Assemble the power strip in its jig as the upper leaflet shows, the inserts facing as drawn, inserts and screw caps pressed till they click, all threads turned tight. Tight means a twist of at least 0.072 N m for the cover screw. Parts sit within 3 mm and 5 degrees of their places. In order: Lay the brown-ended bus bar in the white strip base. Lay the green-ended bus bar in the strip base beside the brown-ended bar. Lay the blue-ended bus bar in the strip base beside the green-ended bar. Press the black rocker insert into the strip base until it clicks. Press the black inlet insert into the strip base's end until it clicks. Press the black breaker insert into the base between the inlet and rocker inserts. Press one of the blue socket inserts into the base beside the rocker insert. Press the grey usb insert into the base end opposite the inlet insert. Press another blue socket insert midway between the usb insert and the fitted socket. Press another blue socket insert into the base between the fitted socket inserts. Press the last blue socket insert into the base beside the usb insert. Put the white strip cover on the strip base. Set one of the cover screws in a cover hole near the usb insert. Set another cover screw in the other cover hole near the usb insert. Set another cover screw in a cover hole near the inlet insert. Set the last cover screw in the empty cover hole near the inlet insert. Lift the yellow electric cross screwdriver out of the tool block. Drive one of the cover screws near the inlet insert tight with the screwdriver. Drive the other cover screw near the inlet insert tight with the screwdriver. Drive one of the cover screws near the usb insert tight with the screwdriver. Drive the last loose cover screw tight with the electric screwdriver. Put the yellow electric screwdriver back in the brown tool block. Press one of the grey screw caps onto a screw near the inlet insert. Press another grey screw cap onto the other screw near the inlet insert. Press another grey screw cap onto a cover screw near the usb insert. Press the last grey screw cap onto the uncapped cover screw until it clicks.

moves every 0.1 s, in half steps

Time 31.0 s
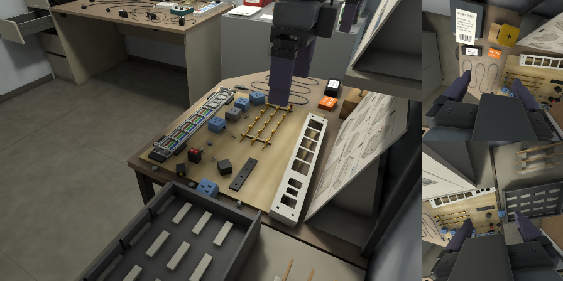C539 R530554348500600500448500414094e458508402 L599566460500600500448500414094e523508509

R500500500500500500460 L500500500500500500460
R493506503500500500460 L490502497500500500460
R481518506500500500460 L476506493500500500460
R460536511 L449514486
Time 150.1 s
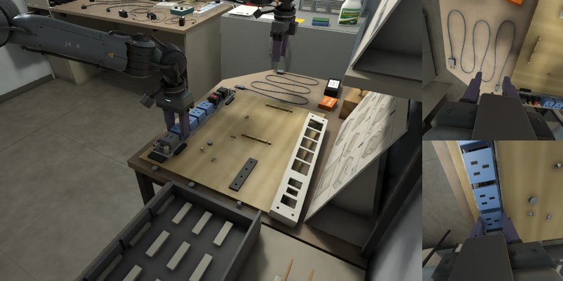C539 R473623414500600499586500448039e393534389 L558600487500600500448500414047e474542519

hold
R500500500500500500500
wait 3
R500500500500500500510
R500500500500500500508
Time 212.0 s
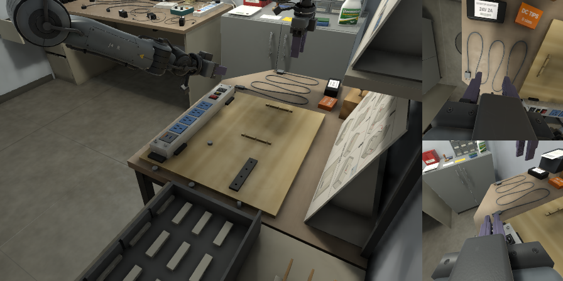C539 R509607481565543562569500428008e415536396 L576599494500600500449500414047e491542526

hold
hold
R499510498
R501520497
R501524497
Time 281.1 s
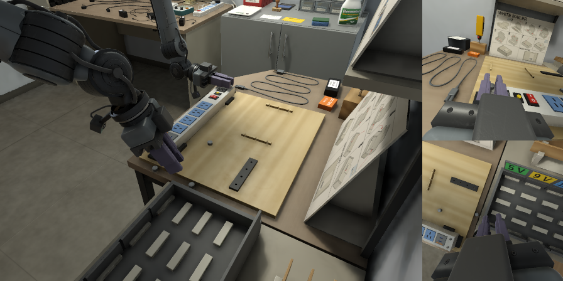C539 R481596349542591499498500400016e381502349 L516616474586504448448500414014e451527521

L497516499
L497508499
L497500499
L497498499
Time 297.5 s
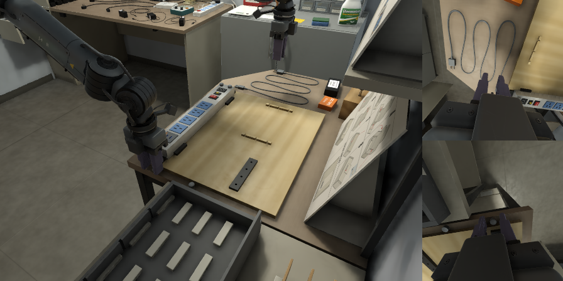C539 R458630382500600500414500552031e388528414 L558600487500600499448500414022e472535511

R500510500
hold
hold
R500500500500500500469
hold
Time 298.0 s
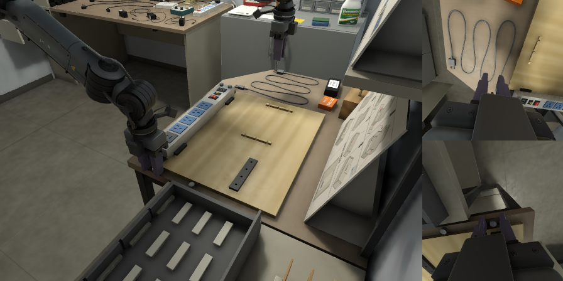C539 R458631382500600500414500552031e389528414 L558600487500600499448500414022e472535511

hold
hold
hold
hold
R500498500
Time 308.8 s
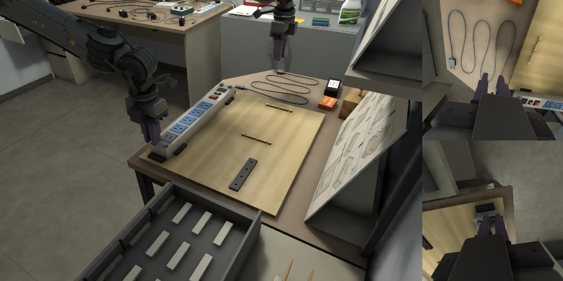C539 R458618397500600500414500552014e379523413 L558600487500600499448500414022e472535511

R499506498
R499504498
R499504498
hold
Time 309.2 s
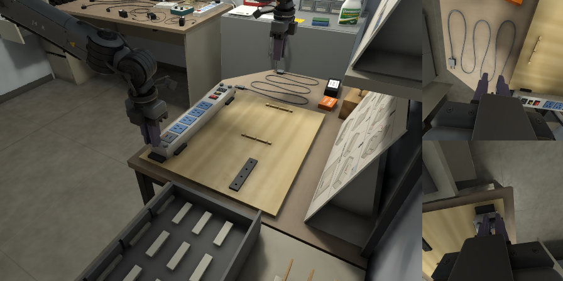C539 R458619397500600500414500552014e379523414 L558600487500600499448500414022e472535511

R500504500
R500506500
R500508500
R500512500
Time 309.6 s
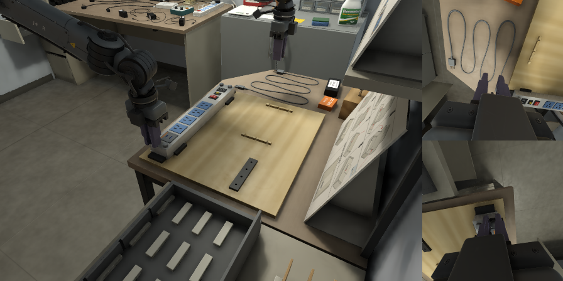C539 R458620397500600500414500552014e380523414 L558600487500600499448500414022e472535511

R500514500
R500514500498500501500
hold
R500506500
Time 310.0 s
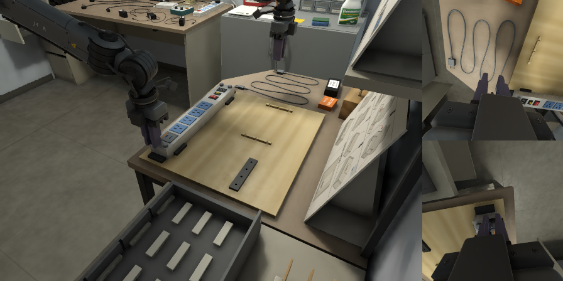C539 R458620397500600500414500551014e380523414 L558600487500600499448500414022e472535511

R500500500e498500489
Re498500489
hold
hold
R500500500500500500510
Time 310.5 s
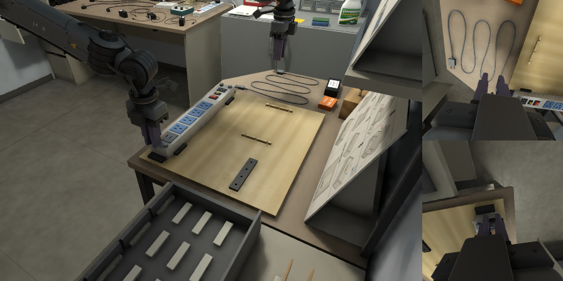C539 R458620397500600500414500552014e379523412 L558600487500600499448500414022e472535511

R500500500500500500508
hold
hold
R500498500
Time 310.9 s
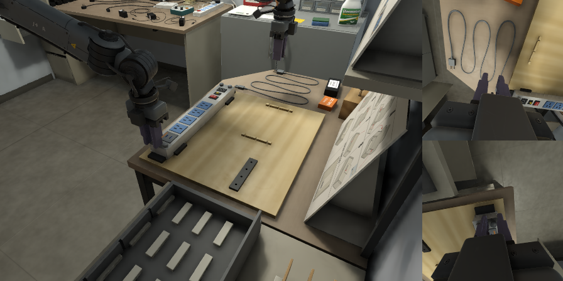C539 R458620397500600500414500552022e379523412 L558600487500600499448500414022e472535511

R500492500
R500486500
R499472498
R498456497500500500538
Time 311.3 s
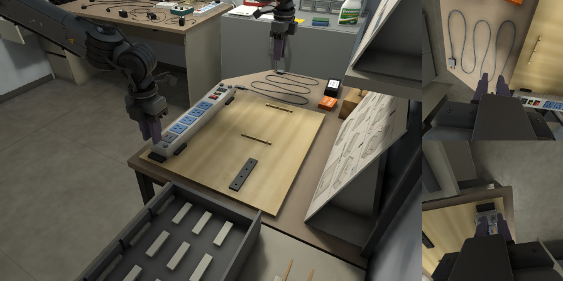C539 R458615397500600500414500552022e378522412 L558600487500600499448500414022e472535511

R493442488
R488432479
R482422471
R480418463
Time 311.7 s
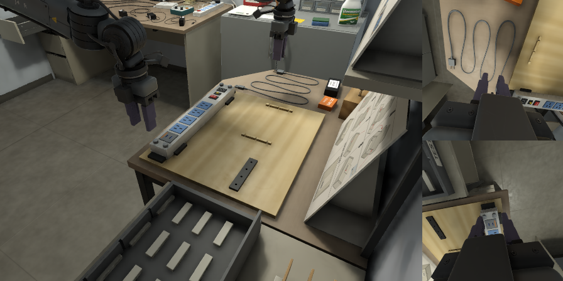C539 R455599391500600500414500552048e373518418 L558600487500600499448499414022e472535511

R478422460
R478434464
R482452474
R488470484
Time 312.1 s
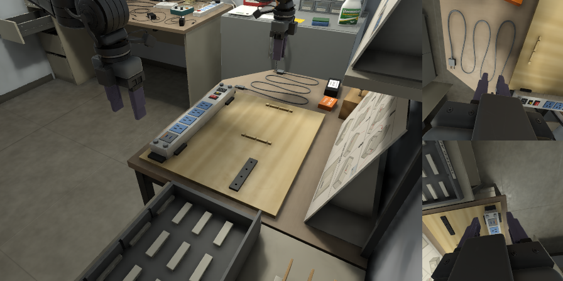C539 R451586385500600500414500552060e377515434 L558600487500600499448500414022e472535511

R495486491
R498496497
hold
hold
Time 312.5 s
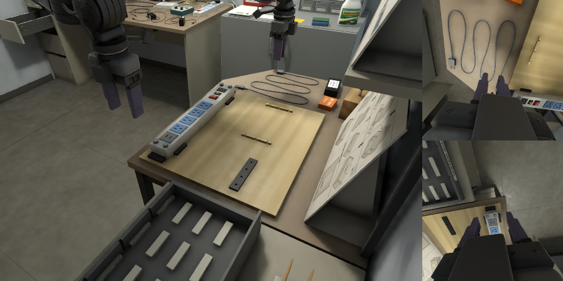C539 R450585384500600500414500552060e378514436 L558600487500600499448500414022e472535511

hold
hold
R502500499
hold
hold
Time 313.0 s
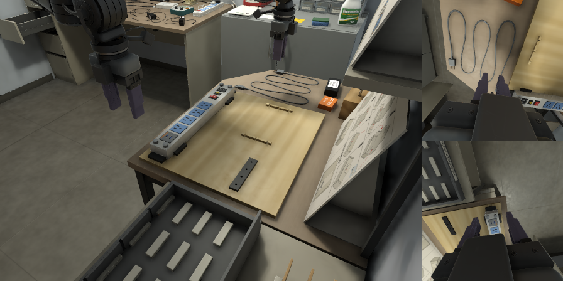C539 R451585384500600500414500552060e378515436 L558600487500600499448500414022e472535511

hold
hold
hold
hold
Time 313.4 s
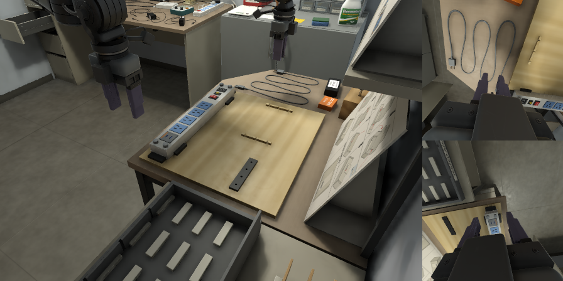C539 R450585384500600500414500552060e378515436 L558600487500600499448500414022e472535511

hold
hold
hold
hold
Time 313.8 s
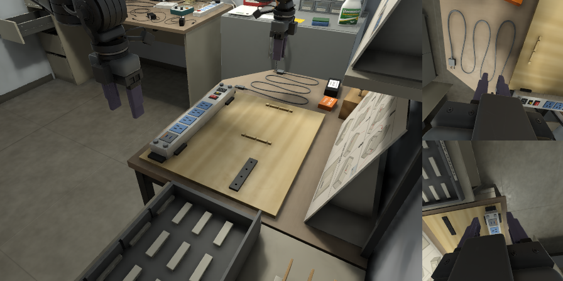C539 R450585384500600500414500552060e378515436 L558600487500600499448500414022e472535511

done
